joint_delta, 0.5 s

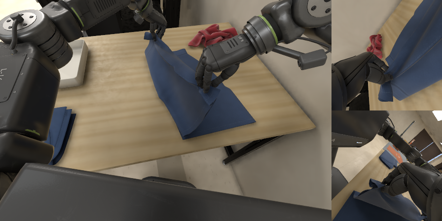R joints 90 49 -67 122 126 -69 -32, 347 -52 216, -5 16 -99, -28 94 17, 0, tips 10 29 105, 18 39 104, 2 40 106, -11 38 102, -23 40 92. L joints 94 26 -89 57 102 -62 -37, 677 125 124, 11 15 -98, -46 88 9, 0, tips 13 -32 105, 18 -44 106, 1 -43 105, -11 -38 102, -24 -73 92. Torso joints 605. Base. Head 8 58. Camera 123 9 460, 52 7 -85, 14 -99 0

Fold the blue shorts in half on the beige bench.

R386636515443547436272500t507538479i496481489m503488493r500500500l500501500 L492413453428489546522500t505463478i498521489m503509495r500500500l500500500 T499 B500500500 E501500
